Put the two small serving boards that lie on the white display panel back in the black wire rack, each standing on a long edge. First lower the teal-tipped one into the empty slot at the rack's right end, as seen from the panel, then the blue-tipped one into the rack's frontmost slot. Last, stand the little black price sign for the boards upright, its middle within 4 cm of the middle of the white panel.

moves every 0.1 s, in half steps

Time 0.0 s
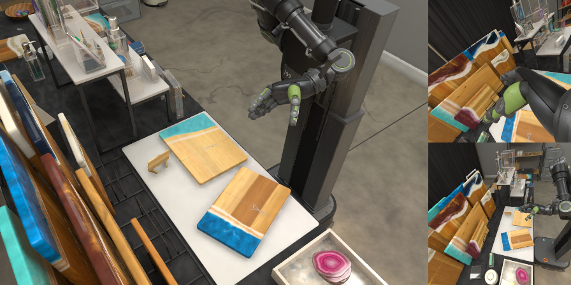C546 R534645412463536414411513544083t516498613i525600610m507602614r489602610l471598591e532604496

hold
R500494500
R500482500e500482500
R500464500e500464500
R502450500e500450500
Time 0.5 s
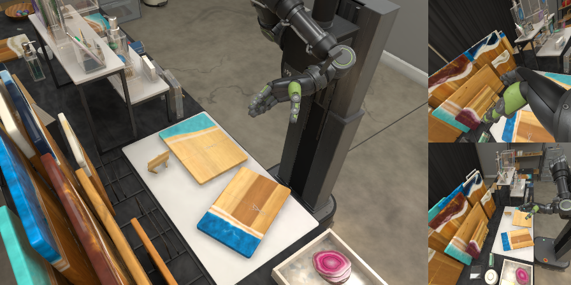C546 R534642412463536414411513544083t516498613i525600610m507602614r489602610l471598591e532600497

R502440500e500448502
R502442500e500450502
R500448500e500452502
R500454500e500454500
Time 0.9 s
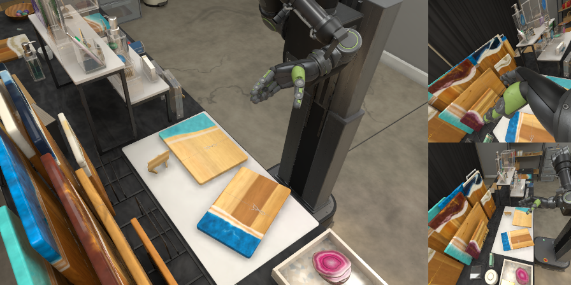C546 R535631412463536414411513544083t516498613i525600610m507602614r489602610l471598591e532591497

R500454500e500454500
R500454500e500454500
R500464500e500456498
R500478500e501468496
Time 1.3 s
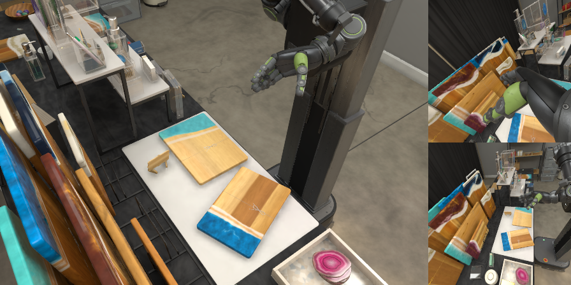C546 R534623412463536414411513544083t516498613i525600610m507602614r489602610l471598591e532582497

R502494500
hold
hold
hold
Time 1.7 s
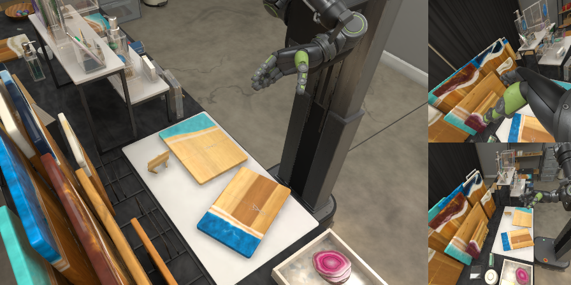C546 R535622412463536414411513544083t516498613i525600610m507602614r489602610l471598591e532580496

hold
R491508509502502498500
R482520518507502495500
R463540533511506489500
R450556546516508486500
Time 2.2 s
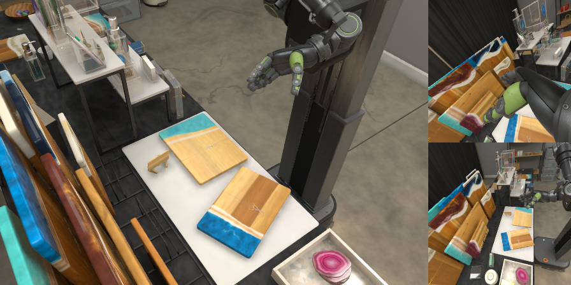C546 R531626415463540416412514546083t516498613i525600610m507602614r489602610l471598591e529580498

R436570556520510483500
R431578562523510481500
R429582563525510481500
R429582563525510481500
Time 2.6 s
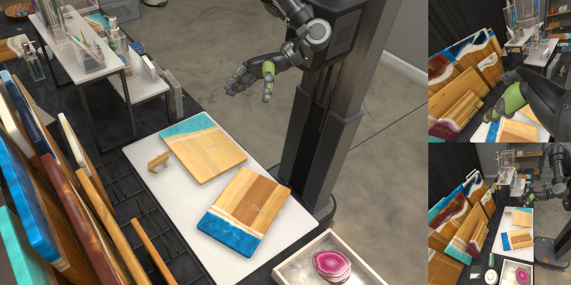C546 R518641427463556426417517554083t516498613i525600610m507602614r489602610l471598591e518583504

R429580563523510479500
R429580563523510479500
R429580565523510479500
R429580563523510479500
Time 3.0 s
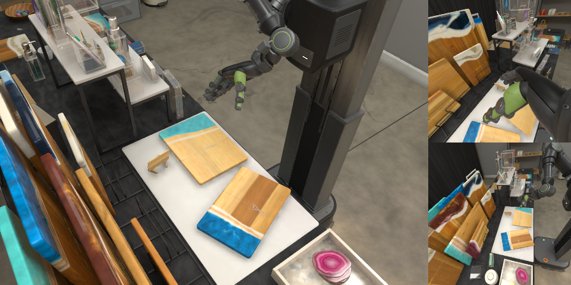C546 R504657440468571438424520562083t516498613i525600610m507602614r489602610l471598591e508589513

R429580563523510479500
R429580563523508479500
R429582563523508479500
R427582563523508479500
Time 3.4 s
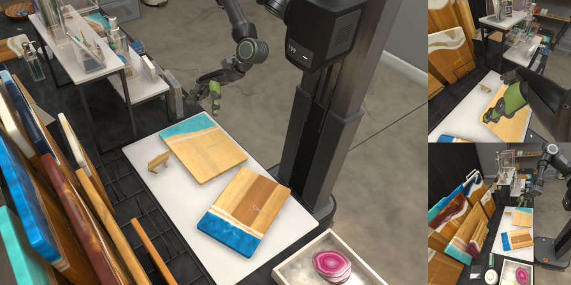C546 R490674452476584451430520569083t516498613i525600610m507602614r489602610l471598591e500595521

R429582563523508479500
R429580563521508477500
R429580563521508477500
R427582563521510477500
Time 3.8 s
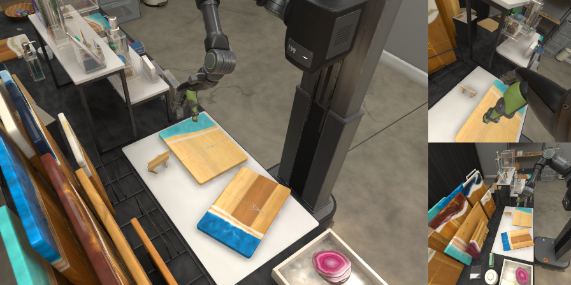C546 R478688463487592463436520574083t516498613i525600610m507602614r489602610l471598591e495603527

R427582563521508479500
R429582561521508479500
R436582558519506480500
R445582549515506482500
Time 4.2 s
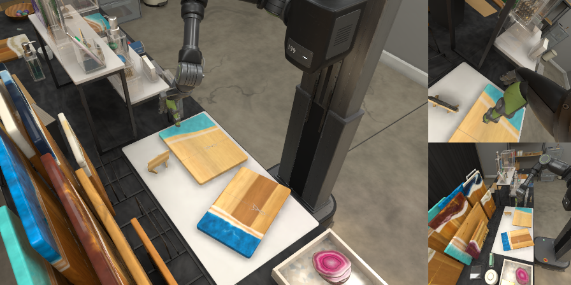C546 R462707477502598479444518581083t516498613i525600610m507602614r489602610l471598591e492612527

R459578537510504487500
R475570523507504493500
R490554511504502497500
R500536502
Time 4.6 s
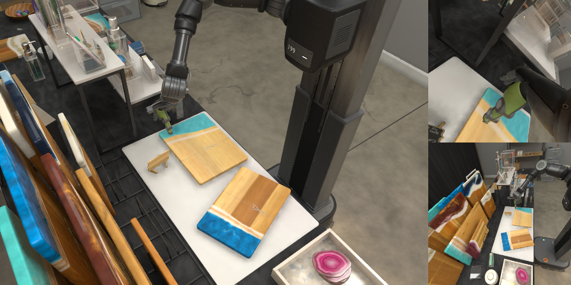C546 R456721483508598484448518583083t516498613i525600610m507602614r489602610l471598591e491622524

R502516498
R502504498
hold
R502498500
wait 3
R504496499
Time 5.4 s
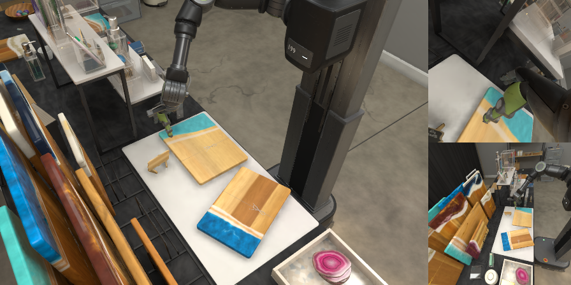C546 R456724483508598484448518583083t516498613i525600610m507602614r489602610l471598591e491623523

hold
hold
hold
R502506500
R502516498
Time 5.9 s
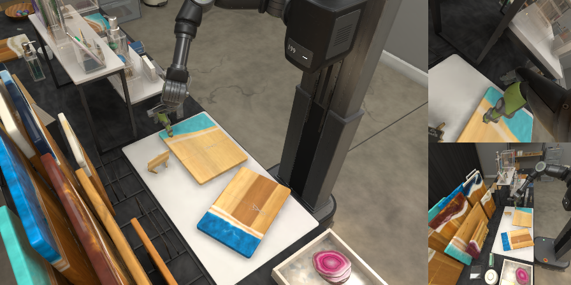C546 R456724483508598484448518583083t516498613i525600610m507602614r489602610l471598591e491623522

R503530496
R503538494500498500500
R508536485500494502500
R518526474500490502500
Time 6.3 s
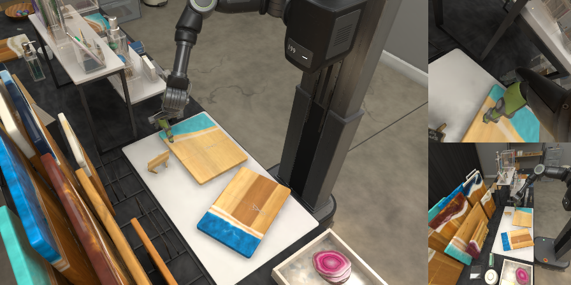C546 R456731482508598484446518583083t516498613i525600610m507602614r489602610l471598591e491628519

R528514459500486500500
R533504452500484500500
R539500447500480500500
R541498447500480500500
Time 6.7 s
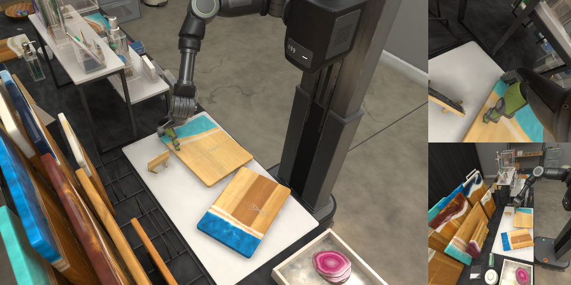C546 R462733474510599486438517576083t516498613i525601609m507603614r489602610l471598591e492629513

R541498447498478500500
R543498449500478500500
R546498454500478500500
R548498454500478500500i500499500
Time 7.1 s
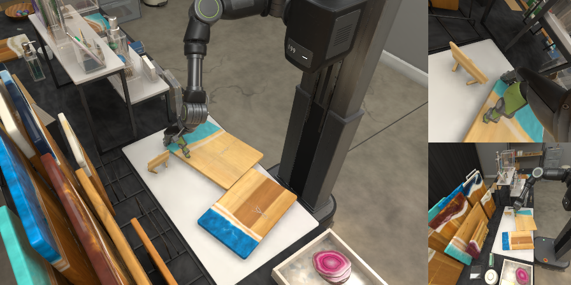C546 R469733465511598487428517568083t516498613i525601609m507603614r489603610l471598591e494629508

R550498454498478500500i500498501r500498501
R550498454498478500500m500498500
R552498458500478500500
R554498461500478500500
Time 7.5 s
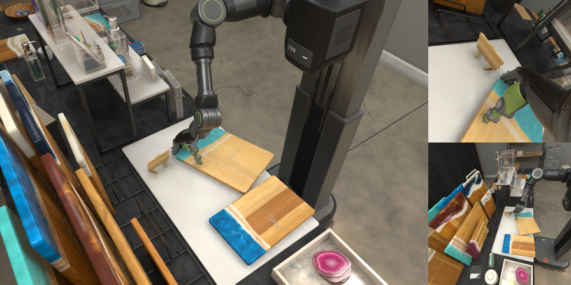C546 R479733456514598489418518555083t516498613i525601609m507602614r489602610l471598591e496629503

R557498463500478500500
R557498465500478500500m500499501
R555498469500478500500
R550498472500480500500i499498501
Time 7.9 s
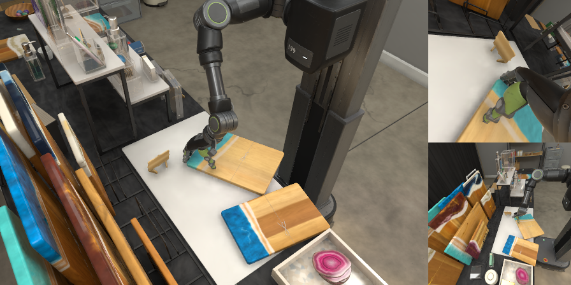C546 R488733450515598491411517543083t516498613i525601609m507602614r489602610l471598591e499628498

R537494481500486500500r500501500
R524486487498492500500
R506468497498496500500i500497501
R496454503
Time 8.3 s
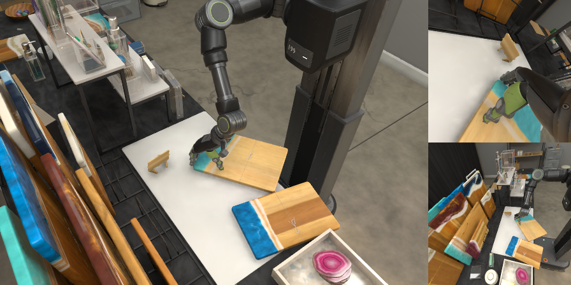C546 R494730446516598492408518535083t516498613i524598610m507602615r489601610l471598591e500626496

R491454505i500501500m500499500
R491466505i500503499
R496482501m500501499
R498492500
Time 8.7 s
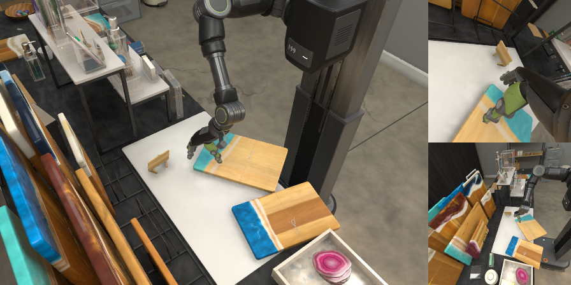C546 R493723447516598492408518535083t516498613i525599610m507601615r489601610l471598591e498621499

Rm500501500
hold
hold
hold
hold
R502500500
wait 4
Re507488491
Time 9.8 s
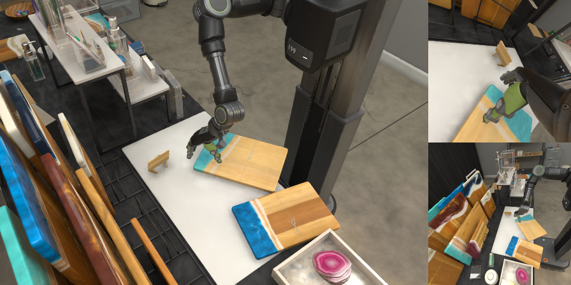C546 R492723447516598492408518535083t516498613i525600610m507603614r489601610l471598591e498622499

Re517476478
hold
R502498500
hold
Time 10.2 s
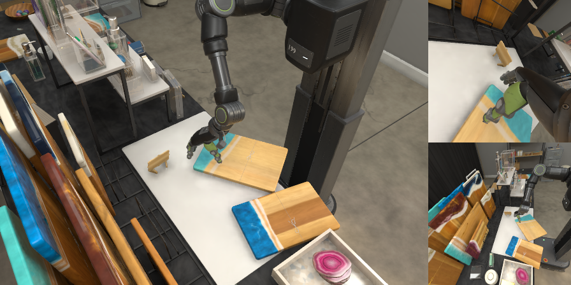C546 R492723447516598492408518535083t516498613i525600610m507603614r489601610l471598591e500618496

hold
hold
hold
R504496503492506499500t500503500i500498501m500496500r500496501l500498501
R503494504480514495500t500509500i500493502m500491500r500491501l501494503
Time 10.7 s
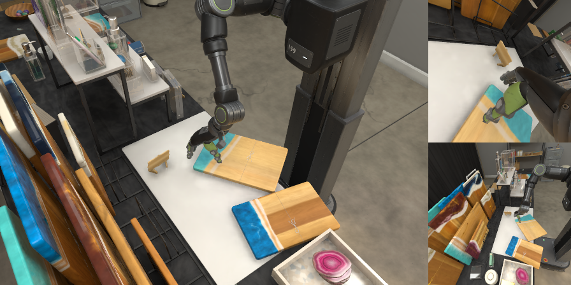C546 R492723447516598490408519536083t516499613i525600610m507602615r489600611l471597591e500618497

R504490513461526491500t500512500i500490503m500489500r500489500l501493504
R510488517445536487500t500511500i500488503m500489500r500491499
R519486525434546481500t500511500i500489502m500489500r500491499l500493503
R526488530432550477500t500509500i500496501m500496500r500495500
